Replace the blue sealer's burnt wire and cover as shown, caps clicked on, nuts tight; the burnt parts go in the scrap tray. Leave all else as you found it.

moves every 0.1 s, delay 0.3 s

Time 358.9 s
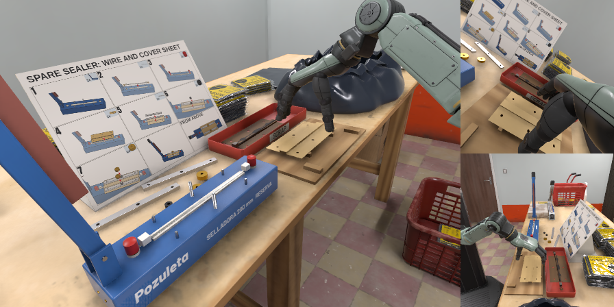C528 R541567414491599494425497566114t519489648i527622650m505623650r484624646e605546329

R500516500
R500514500
R501513500
R501513500
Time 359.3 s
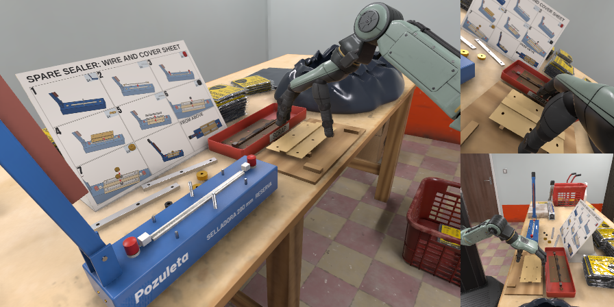C528 R541572414491599494425497566114t519489648i527622650m505623650r484624646e606546328

R500512500
R500511500
R500507500
hold
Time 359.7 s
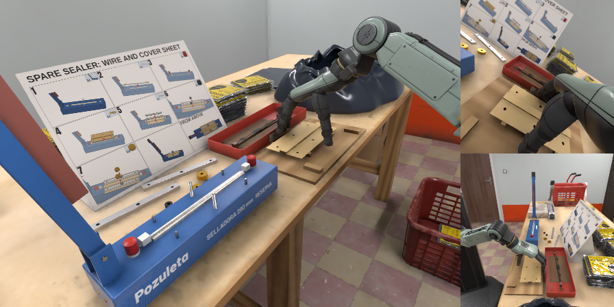C528 R541578414491599494425497566114t519489648i527622650m505623650r484624646e606547326

hold
Rt500504501i500500499m500498500
Rt500507501i500497500m500495500r500496500
Ri500498500
Rt500505500i500501499m500495500r500496500
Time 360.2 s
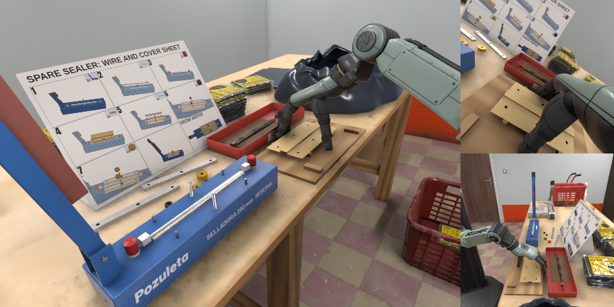C528 R541580414491599494425497566114t519489648i527622650m505623650r484624646e607547326

Rt500505500i500504498m501500500r500496500
R500501500500500500500t500505500
Rt500506500i500509497r500496500
Rt500507500r499496500
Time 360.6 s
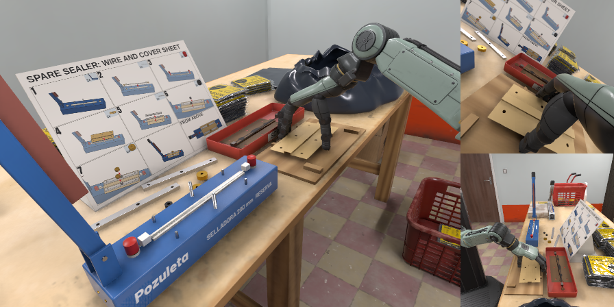C528 R541580414491599494425497566104t519494648i527614652m505620650r484620646e607547326

Rt500506501i500506498m499498500r499499500
Rt500510502i500501500m499497501
Rt500514502i500499500m500495500r500499500
hold
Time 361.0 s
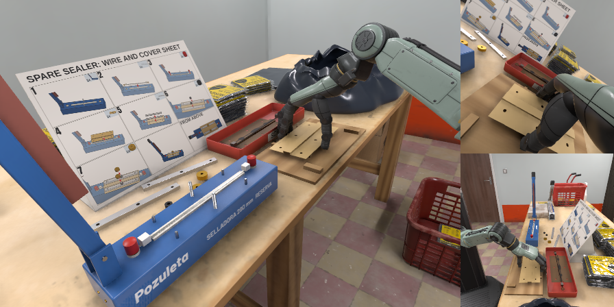C528 R541580414492599494425498566102t519497648i527617651m506620650r484615646e607547326

Ri500497501m500495500
Rm500494500r501497500
Ri500496501
R500500499
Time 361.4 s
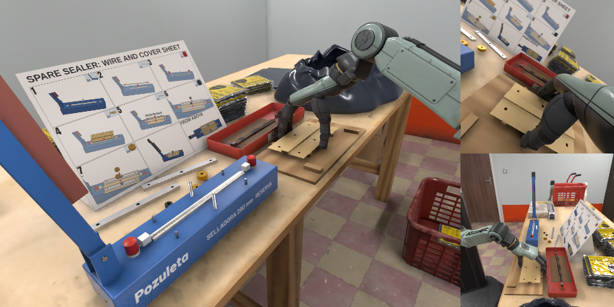C528 R541580414492599493425498566099t520501649i527617651m505620650r483617645e606547326

R500494499r500496501
R501487499m500497500
R501481500i500496500
R500477500r500497500
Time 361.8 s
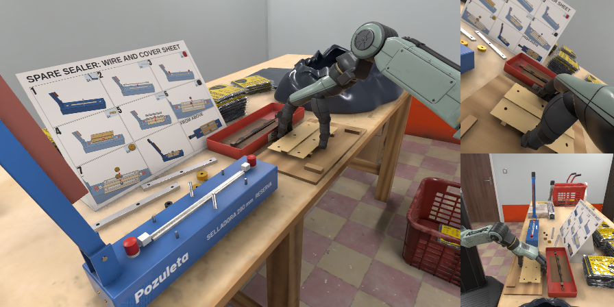C528 R541579414492599493425498566096t520502649i527617652m505617650r484616645e606547326

R499469500t499511500
R498462499i500495501m500497500
R494464493
R488472485r501496500
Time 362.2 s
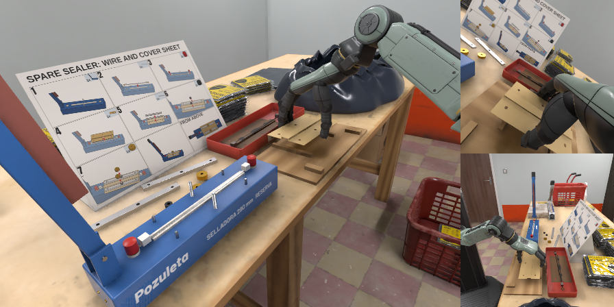C528 R541570414491599494425497566096t520502649i527617651m505617650r483616646e606546328

R480482475
R473491466
R470497461
R469499459t499512500i500493501m500495500r500498500
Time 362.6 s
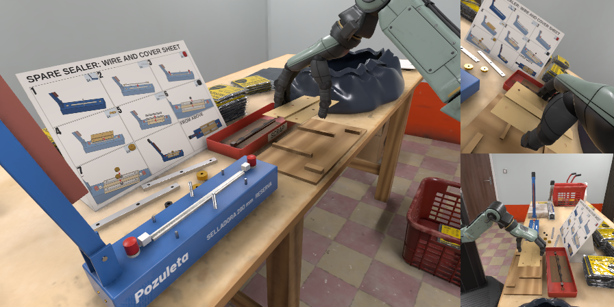C528 R537556409491599494425497566096t520502649i527616651m505617650r484616645e603545331

R468501459
R468500459t502511500i500494500m500496500r500498500
R468500459t501508500i500496499m500494500r500498500
R469500460499500500500t501497500i500508498m500499500
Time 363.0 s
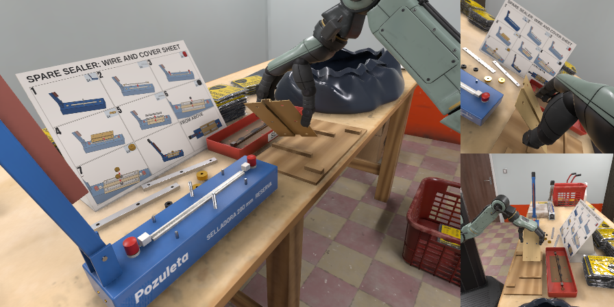C528 R524555392491599494425497566084t518510649i527613652m505613650r484612645e600546324

R481500475t500498500i500505499m500497500r500496500
Rt500501500i500501499m500495500r500495500
Rt500502500m500495500r500495500
R501500500500500500500t500502500i500496500m500495500r500495500
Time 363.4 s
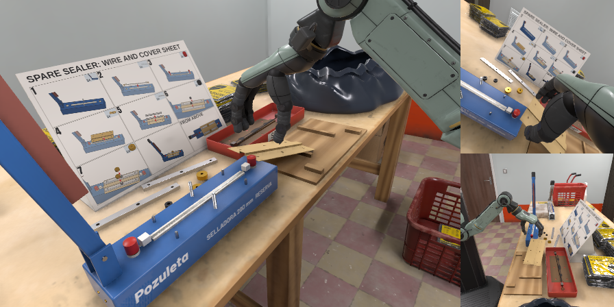C528 R510555375492599494425498566077t520515649i527613651m505609650r484610645e596547318

R500500499t500502500i500495500m500495500r500495500
Ri500495500m500495500r500495500
Ri500496500m500495500r500495500
Rt500502500i500495500m500495500r500495500
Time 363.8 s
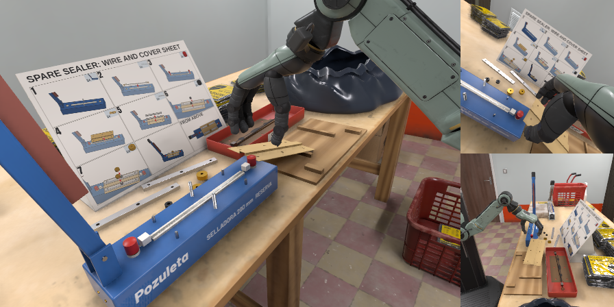C528 R509555375492599494425498567071t520516649i527610650m505603650r484604645e596547317

Rt500502500i500495500m500495500r500495500
Rt500502500i500495500m500495500r499495500
Rt500502500i500495500m500495500r499495500
Rt500503500i500495500m500495500r500495500
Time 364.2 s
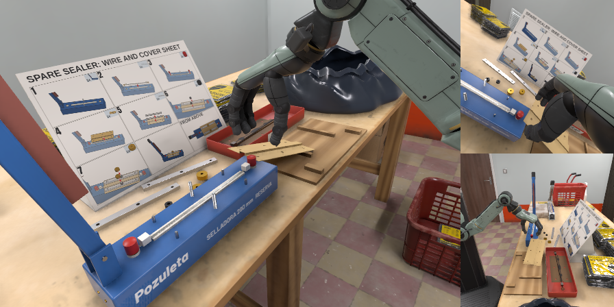C528 R509555375492599494425498567062t520519649i527603650m506597650r484597645e596547317

Rt500503500i500495500m500495500r500495500
Rt500504500i500495500m500495500r500495500
Rt500504500i500495500m500495500r500495500
Rt500504500i500495500m500495500r500495500
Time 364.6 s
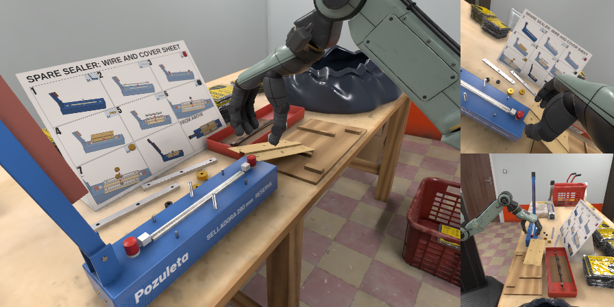C528 R509555374492599494425498567053t520521649i527597650m506590650r484591645e596547317

Rt500504500i500495500m500495500r500495500
Rt500505500i500495500m500495500r500495500
Rt500505500i500495500m500495500r500495500
Rt500505500i500495500m500495500r500495500
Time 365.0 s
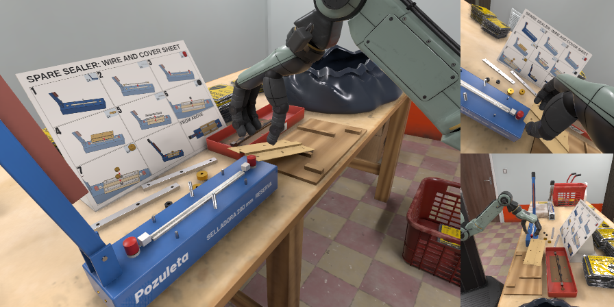C528 R509555374492599494425498567043t520526649i527591650m506584650r484585645e596547317

Rt500505500i500495500m500495500r500495500
Rt500505500i500495500m500495500r500495500
Rt500505500i500495500m499495500r500495500
Rt500505500i501495500m499495500r500495500
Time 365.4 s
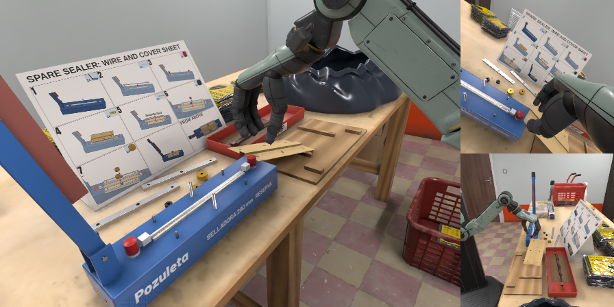C528 R509555374492599494425498567031t520531649i527585650m506578650r484578645e596547317

Rt499505500i501495500m500495500r500495500
Rt499506500i500495500m500495500r500495500
Rt500506500i500495500m500495500r500495500
Rt500506500i500494500m500495500r500495500
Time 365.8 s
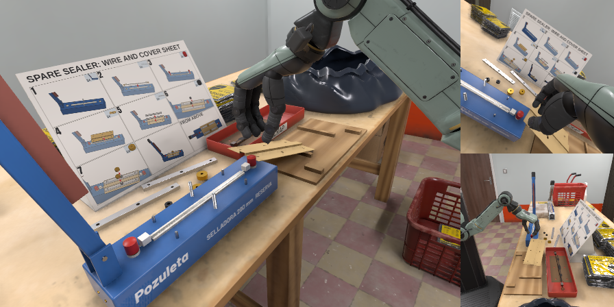C528 R509555374492599494425498567018t520538649i527578650m505571650r484572645e596547317

Rt500506500i500494500m500495500r500495500
Rt500506500i500494500m500496500r500496500
Rt500498500i500498500m500505500r500504500
Rt500493500i500503500m500509500r500507499
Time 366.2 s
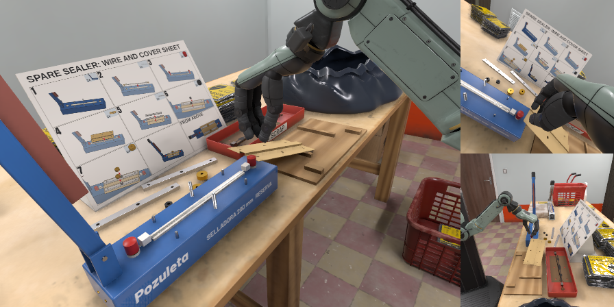C528 R509555374492599494425498567005t520545649i527572650m505565650r484566646e596547317

Rt500490499i500508500m500509499r500510500
Rt500488500i500510500m500509500r500511500
Rt500488500i500510500m500510500r500513501
Rt500488500i500511500m500513501r500513500
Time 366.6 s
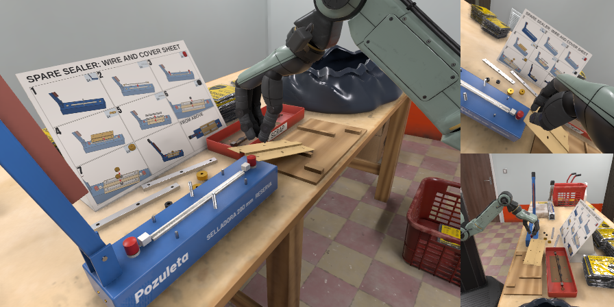C528 R509555374492599494425498567008t520543649i527570650m505570650r484569645e596547317

Rt500488500i500512500m500511500r500510500
Rt500489500i500512500m500512500r500510500
Rt500489500i500511500m500512500r500511500
Rt500489500i500511500m500513500r500512500
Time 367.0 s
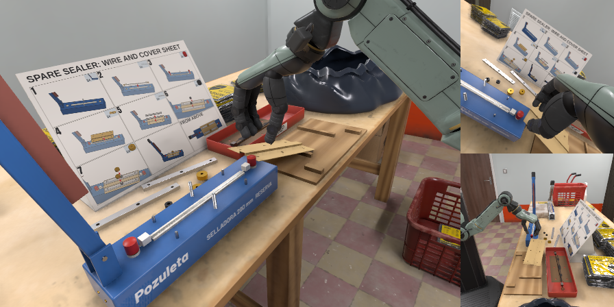C528 R509555374492599494425498567035t519529649i527583650m505583650r484584645e596547317

Rt500488500i500511500m500512500r500512500
Rt500488500i500511500m500511500r500512500
Rt500488500i500511500m500511500r500511500
Rt500489500i500511500m500511500r500511500
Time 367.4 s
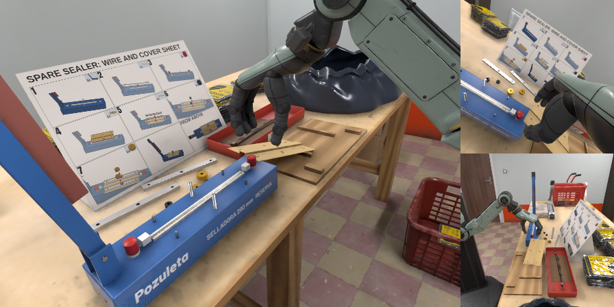C528 R509555374492599494425498567064t519515649i527598650m505598650r484598646e596547317

Rt500489500i500509500m500511500r500511500
Rt501493501i500509500m500511500r500510500
Rt500490499i500510499m500510500r500509500
Rt500492499i500508499m500508500r500507500
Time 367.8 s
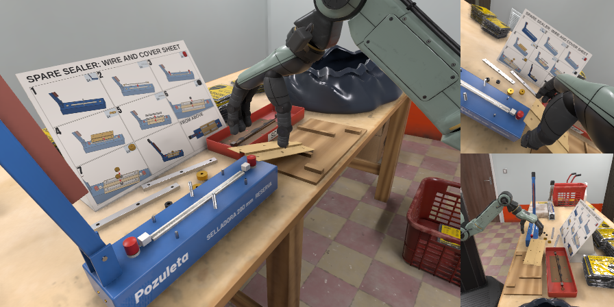C528 R509555374492599494425498567094t519500649i528613650m505613650r483613646e596547317

Rr500505500
hold
Rt500499500
R504503505498501501500
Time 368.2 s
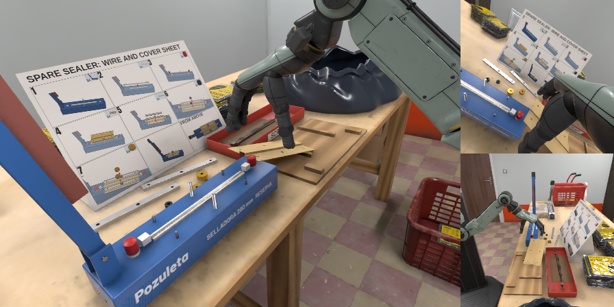C528 R509555374492599494425498567115t519488648i528625649m505625650r483624646e596547317

R512507512495503503500
R519512518492505505500
R525516523491507506500
R526517524490508507500
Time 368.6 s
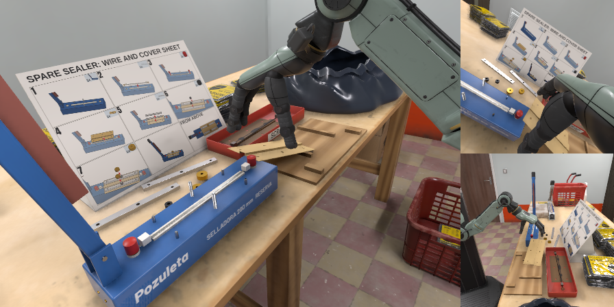C528 R511556376491599492426499567115t519487647i528624650m505626650r483626646e596547317

R524516523490507507500
R519515517493505505500
R511513509496503502500
R504512502
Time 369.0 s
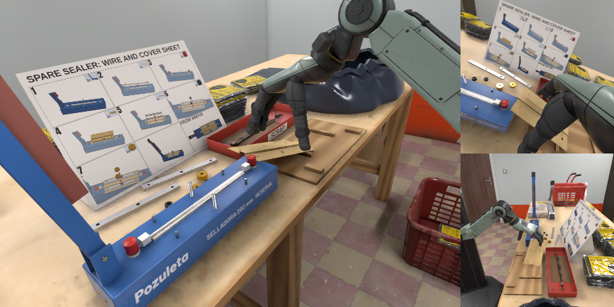C528 R521563385479596479433502575115t519487647i528623650m505626650r483626646e603548318

R500511498500501500500
R500510496
R502507496
R504504496
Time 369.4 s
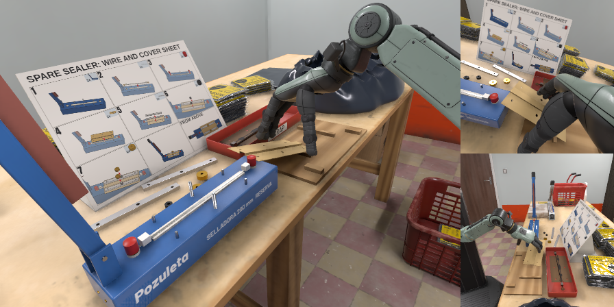C528 R525568388475593475436504577115t519487647i528623650m505626650r483626646e606549317

R505501496
R505500495
R505500495
R506500495
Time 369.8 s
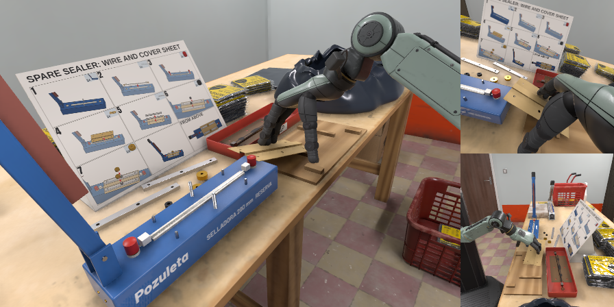C528 R526571386475594475437504577115t519487647i528623650m505626650r483626646e608550315

R506500495
R506500495
R506500495
R503496498
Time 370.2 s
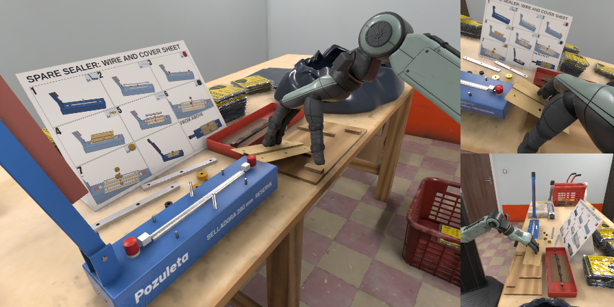C528 R528571384475594475437503577115t519487647i528623650m505626650r483626646e610550312

R500490503
R495487512
R488488519501500501500
R485490522
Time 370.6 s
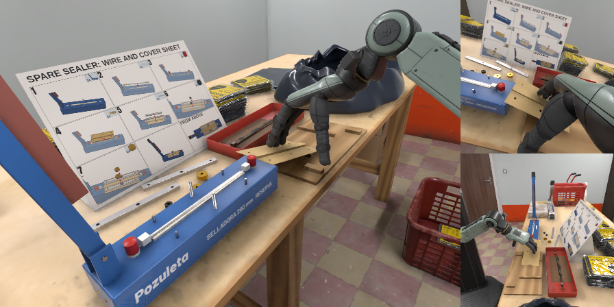C528 R530570383475594475437503577115t519487647i528623650m505626650r483626646e611550310

R487491520501501501500
R491494514
hold
R500499501
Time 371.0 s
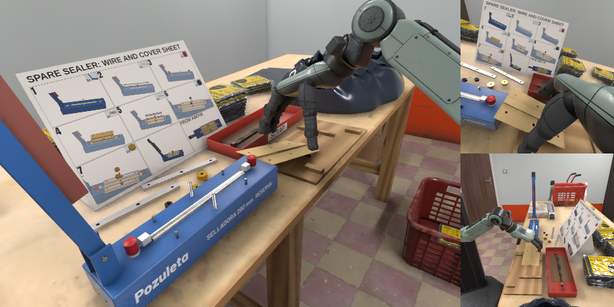C528 R525565391474594476437502577115t519487647i528623650m505626650r483626646e606549318

hold
hold
hold
hold
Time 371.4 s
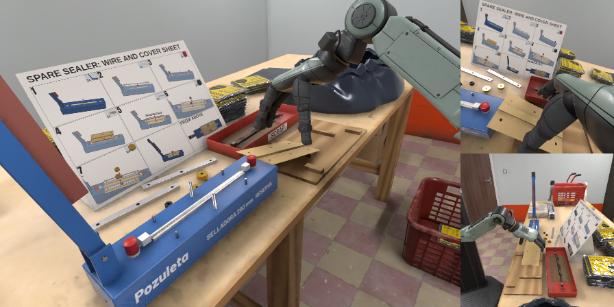C528 R524564394473594477437502578115t519487647i528623650m505626650r483626646e604548321

R499508498501496501500t500502501i499500500m500498500r500498500
R498516497502493502500m500497500
R498517498501494502500
R498514498501496501500
R498513498i501500500
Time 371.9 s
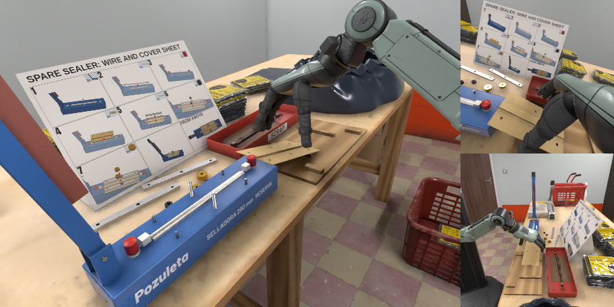C528 R523566393473594477434500575115t520488648i527623650m505625650r483625646e605548321

R498512497500499501500
R499511497
R499509498500500500500
R499506499
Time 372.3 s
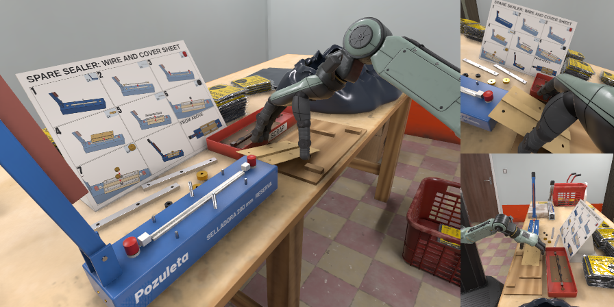C528 R522572392473593476430498572115t520489648i527623650m505623650r483624646e606548319

hold
hold
hold
hold
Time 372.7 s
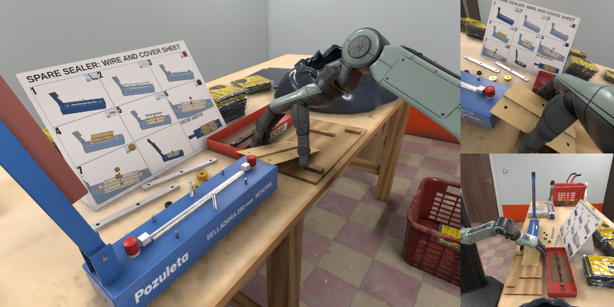C528 R522576391473593476430498571115t520489648i528623650m505623650r483624646e607549318

Rt500504501i500498501m500499500r500499500
Rt500507501i500495500m500496500r500496500
Ri500495500m500495500
Rt500504500i500499499m500495500r500496500
Rt500503500i500505499m500495500r500496500
Rt500498500i500509498m500495500r500496500
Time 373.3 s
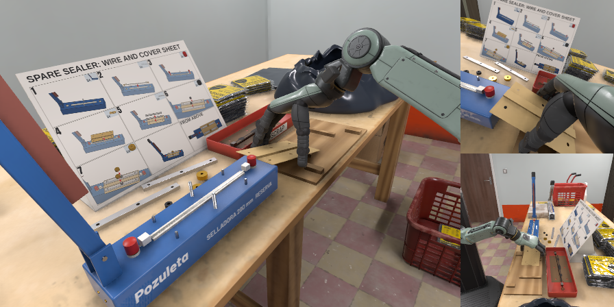C528 R522576391473593476430498571106t520494649i527617651m505621650r484621646e607549318

Rm500495500r500496500
Rm500495500r500496500
Rm500495500r500496500
Rm500495500r500496500
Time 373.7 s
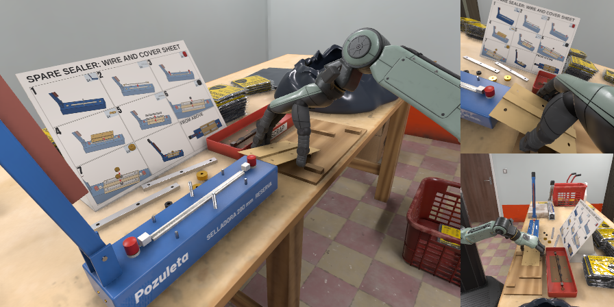C528 R522576391473593476430498571104t520495649i527621650m505614650r484617646e607549318

Ri500498501m501500500r500498500
Rt500509502i500494502m500499500
Rt500517503i500490503m500498500
Rt500520502i500489502m500495499r500498500
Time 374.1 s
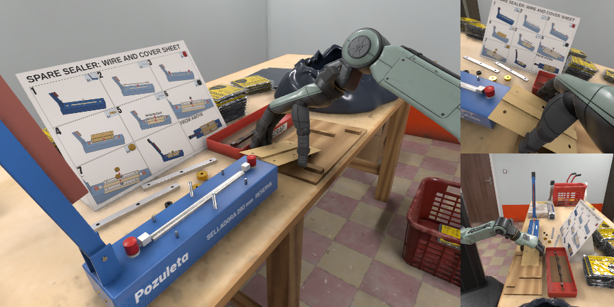C528 R522576391473593476430498571105t520493649i527623650m505609650r484612646e607549318

Rt500515501m500494499r500496500
Rm500494500r500495500
Rt499513501i499492501m500494500r500495500
Rt499514501r501495500
